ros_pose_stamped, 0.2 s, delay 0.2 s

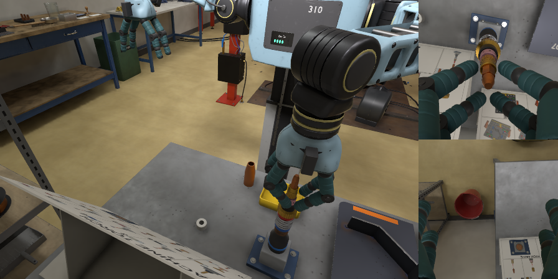R 366 -372 347, 0 0 -100, 0 100 0, 112, tips 19 -66 131, 19 66 131, -19 66 131, -19 -66 131. L 610 128 241, 0 0 -100, -19 98 0, 19, tips 19 17 130, 19 -18 130, -19 -10 128, -19 10 128. Base. Camera 914 136 554, -71 -39 -59, -48 88 0
right_pose: {position: {x: 0.3656, y: -0.3717, z: 0.3469}, orientation: {x: -0.001, y: -1.000, z: -0.001, w: 0.000}}
right_gripper: {position: 0.1117}
right_thumb: {thumb_x: 0.0186, thumb_y: -0.0659, thumb_z: 0.1311}
right_index: {index_x: 0.0186, index_y: 0.0658, index_z: 0.1312}
right_middle: {middle_x: -0.0186, middle_y: 0.0658, middle_z: 0.1312}
right_ring: {ring_x: -0.0186, ring_y: -0.0658, ring_z: 0.1312}
left_pose: {position: {x: 0.6101, y: 0.1275, z: 0.2411}, orientation: {x: 0.098, y: -0.995, z: -0.001, w: 0.001}}
left_gripper: {position: 0.0187}
left_thumb: {thumb_x: 0.0185, thumb_y: 0.0173, thumb_z: 0.1304}
left_index: {index_x: 0.0186, index_y: -0.0176, index_z: 0.1303}
left_middle: {middle_x: -0.0186, middle_y: -0.0097, middle_z: 0.1278}
left_ring: {ring_x: -0.0186, ring_y: 0.0096, ring_z: 0.1276}
base: {forward: 0.0000, left: 0.0000, turn_left: 0.000}

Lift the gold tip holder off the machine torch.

right_pose: {position: {x: 0.3654, y: -0.3718, z: 0.3469}, orientation: {x: -0.001, y: -1.000, z: -0.001, w: 0.000}}
right_thumb: {thumb_x: 0.0186, thumb_y: -0.0658, thumb_z: 0.1312}
right_index: {index_x: 0.0186, index_y: 0.0657, index_z: 0.1312}
right_middle: {middle_x: -0.0186, middle_y: 0.0657, middle_z: 0.1312}
right_ring: {ring_x: -0.0186, ring_y: -0.0657, ring_z: 0.1312}
left_pose: {position: {x: 0.6036, y: 0.1089, z: 0.2414}, orientation: {x: -0.418, y: -0.908, z: 0.000, w: -0.002}}
left_gripper: {position: 0.0225}
left_thumb: {thumb_x: 0.0185, thumb_y: 0.0193, thumb_z: 0.1304}
left_index: {index_x: 0.0186, index_y: -0.0200, index_z: 0.1313}
left_middle: {middle_x: -0.0186, middle_y: -0.0186, middle_z: 0.1309}
left_ring: {ring_x: -0.0186, ring_y: 0.0185, ring_z: 0.1308}
